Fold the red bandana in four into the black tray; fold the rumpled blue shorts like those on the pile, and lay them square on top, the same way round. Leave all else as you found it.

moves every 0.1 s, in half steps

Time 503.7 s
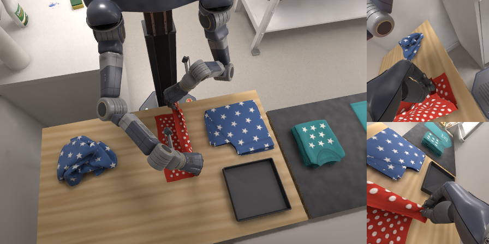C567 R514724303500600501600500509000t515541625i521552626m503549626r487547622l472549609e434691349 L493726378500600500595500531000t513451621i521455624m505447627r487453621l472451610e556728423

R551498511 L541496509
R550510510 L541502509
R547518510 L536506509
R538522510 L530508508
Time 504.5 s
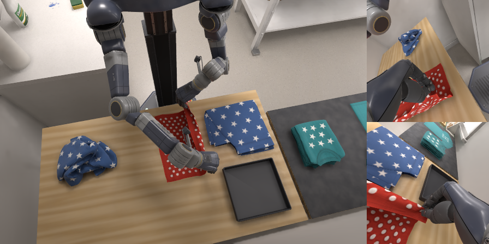C567 R530730306500600501600500509000t515541625i521552626m503549626r487547622l472549609e446689350 L505728380500600500595500531000t513451621i521455624m505447627r487453621l472451610e552730434

hold
hold
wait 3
L498500503
R496500503
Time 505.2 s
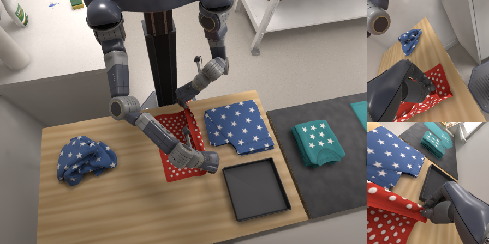C567 R530730306500600501600500509000t515541625i521552626m503549626r487547622l472549609e446689350 L505728380500600500595500531000t513451621i521455624m505447627r487453621l472451610e552730434

hold
hold
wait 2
R496500500 L500504500
R490502497 L499510497
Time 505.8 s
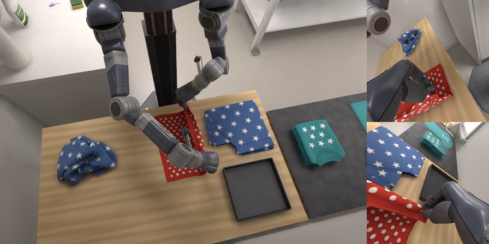C567 R529730306500600501600500509000t515541625i521552626m503549626r487547622l472549609e446690350 L505728380500600500595500530000t513451621i521455624m505447627r487453621l472451610e552730434

R482508495 L499516497
R477514492 L497522496500498500500
R471518491e482504499 L494528494
R467524493 L489532496
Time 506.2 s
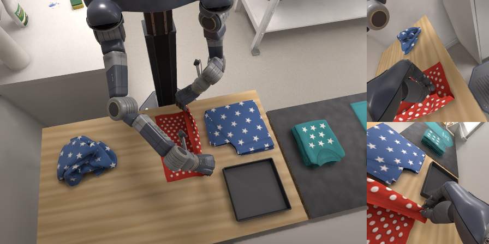C567 R525733304500600501600500509000t515541625i521552626m503549626r487547622l472549609e443691350 L504733378500600500595500531000t513451621i521455624m505447627r487453621l472451610e547732438

R466528495 L481532496
R468528496 L472530496
R471528495 L470528497
R471528495 L470528497
